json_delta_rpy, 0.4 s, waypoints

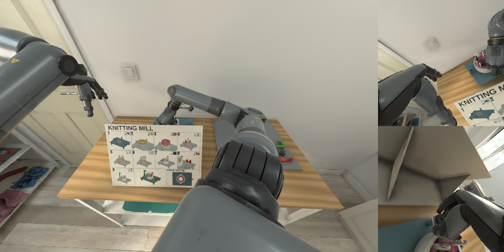R 475 -446 919, 14 -3 -99, 19 98 -1, 30, tips 16 23 123, 26 69 125, 6 70 124, -13 42 59. L 604 -233 1165, 0 1 -100, -65 76 0, 96, tips 17 13 122, 29 -106 123, 6 -107 125, -18 -107 121. Base. Head -58 42. Camera 95 -72 1421, 39 -63 -67, -85 -53 0

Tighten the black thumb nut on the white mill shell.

{"right": {"position": {"x": 0.1, "y": 1.6, "z": -0.4}, "rotation": {"roll": 0.1, "pitch": 0.0, "yaw": 3.3}, "grip": 0.34, "thumb": {"thumb_x": 0.3, "thumb_y": -0.9, "thumb_z": 0.0}, "index": {"index_x": 0.0, "index_y": 2.0, "index_z": 0.0}, "middle": {"middle_x": 0.0, "middle_y": 1.2, "middle_z": 0.0}, "ring": {"ring_x": 0.2, "ring_y": -1.1, "ring_z": 7.9}}, "left": {"position": {"x": 0.3, "y": -0.2, "z": 0.0}}, "base": {"forward": 0.1, "left": -0.1, "turn_left": 0.0}}
